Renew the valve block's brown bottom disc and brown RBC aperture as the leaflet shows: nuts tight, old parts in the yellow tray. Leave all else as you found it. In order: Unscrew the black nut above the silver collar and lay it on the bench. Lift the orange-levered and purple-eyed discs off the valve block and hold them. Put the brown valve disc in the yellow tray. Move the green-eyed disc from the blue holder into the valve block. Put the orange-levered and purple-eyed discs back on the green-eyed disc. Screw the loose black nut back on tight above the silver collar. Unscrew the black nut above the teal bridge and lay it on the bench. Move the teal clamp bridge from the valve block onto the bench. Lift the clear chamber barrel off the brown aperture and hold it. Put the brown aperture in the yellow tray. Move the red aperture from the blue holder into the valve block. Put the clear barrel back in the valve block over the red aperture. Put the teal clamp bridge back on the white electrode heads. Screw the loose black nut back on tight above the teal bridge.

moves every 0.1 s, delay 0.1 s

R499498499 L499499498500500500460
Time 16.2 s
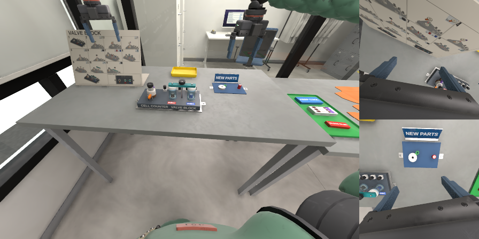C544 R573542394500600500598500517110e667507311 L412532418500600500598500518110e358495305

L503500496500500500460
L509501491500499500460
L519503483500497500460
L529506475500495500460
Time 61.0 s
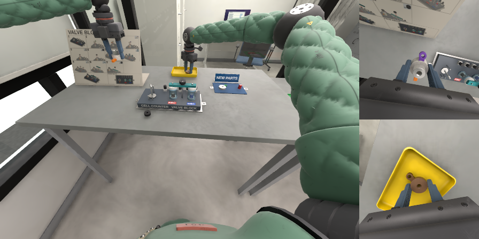C545 R519589460500600500565500424041e597511361 L430545397500600500600500493041e348509302

R500500499500500500515
hold
hold
hold
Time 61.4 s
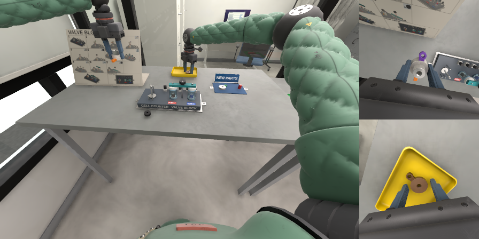C544 R519589461500600500565500424056e597511362 L430545397500600500600500493041e348509302

R501498499
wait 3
R501491499
R501484498e490499502
R504479495
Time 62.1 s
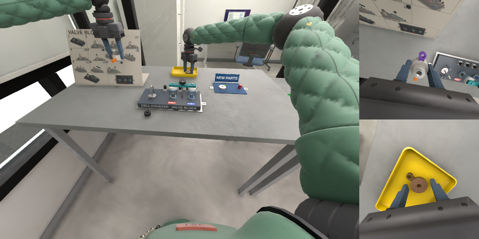C545 R519588461500600500565500424056e597511361 L430545397500600500600500493041e348509302

R509478489
R519481478
R529485468
R534490463500501500500e538494483
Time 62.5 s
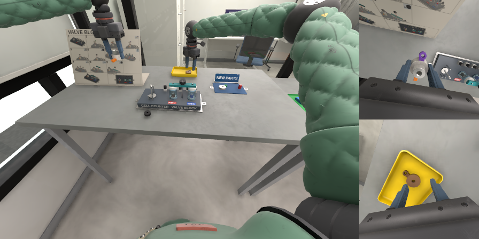C545 R523580456500600500565500424056e603505357 L430545397500600500600500493041e348509301

R535494460e539495481
R536496459e540497479
R536498459e540501478
R536499458499501500500e540504477
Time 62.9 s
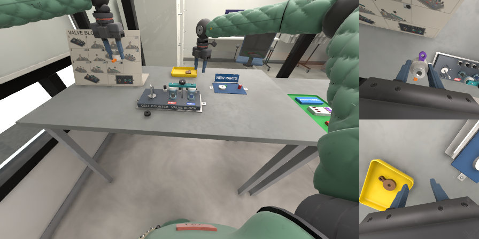C544 R537577440500600501565500424056e623501347 L430545397500600500600500493041e348509302

R536500459e538505476
R536500459e538508475
R534501459e541522477
R532503462500501500500e538525478
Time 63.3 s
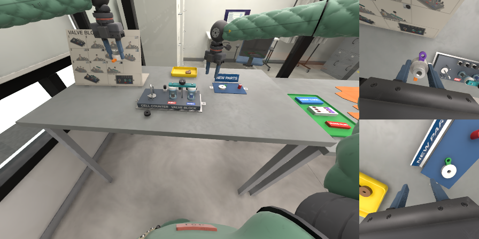C544 R553577422500600501564500423056e643502333 L429545397500600500600500493041e348509302

R530506466
R521508475
R510508487
R503508494
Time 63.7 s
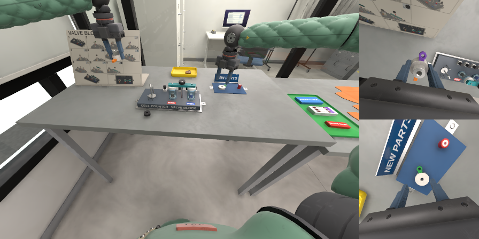C544 R566581408500600501563501423056e659511322 L429545397500600500600500493041e347510302

R500506498
hold
hold
hold
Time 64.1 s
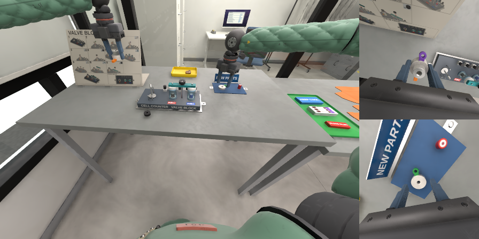C544 R566584407500600500563500423056e660512322 L429545398500600500600500493041e348510302

hold
hold
hold
R498498499
R498498499
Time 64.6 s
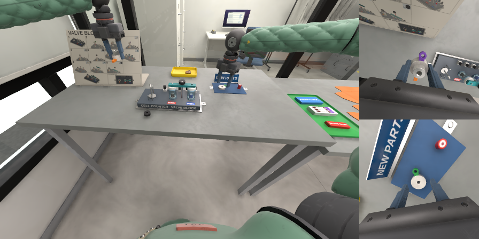C544 R566583407500600500563500423056e660512322 L429545397500600500600500493041e348510302

R498498499
hold
hold
hold
R499503499500499500500
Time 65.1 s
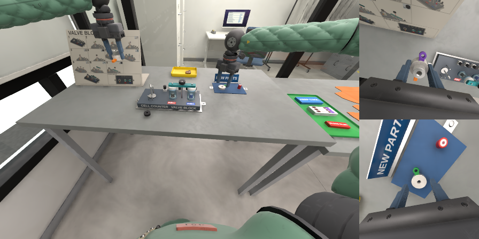C544 R566583407500600500563500423056e660512322 L429545397500600500600500493041e347510302

R499507499
R499509499500499500500
R499508499
R500505499
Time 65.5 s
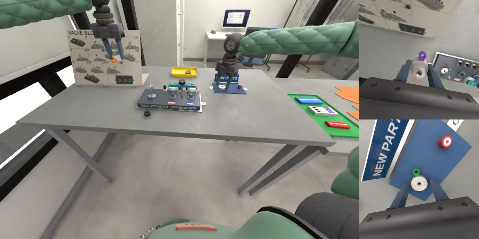C544 R566588407500600500565500424056e660513323 L429545397500600500600500493041e348510302

R500502499
hold
R499499499
R499499499500500500476
hold
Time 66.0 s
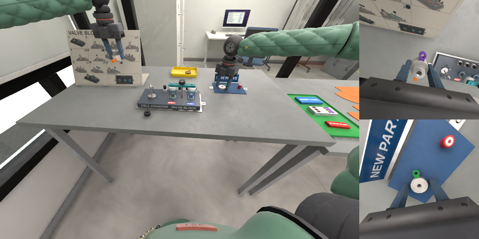C544 R566589407500600500565500424056e660514323 L429545397500600500600500493041e347510302

hold
hold
hold
hold
R499492499
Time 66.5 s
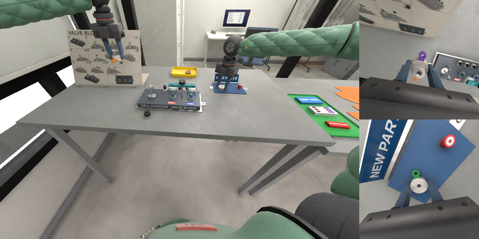C544 R566589407500600500565500424041e660514323 L429545397500600500600500493041e347510302

R498485498e493494505
R491480496500498500500e489489507
R481477493500496500500
R468476489500494499500
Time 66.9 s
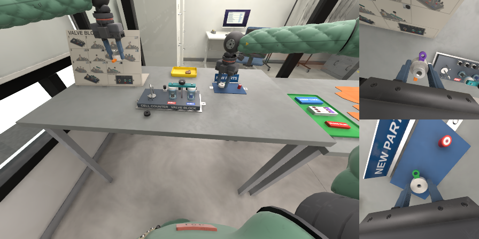C544 R564584407499600500565500424041e659511323 L429545397500600500600500493041e347510302

R459477485500492500500
R453480483500491500500e472484520
R453482483500490500500e469484521
R453483483500489500500e469486521
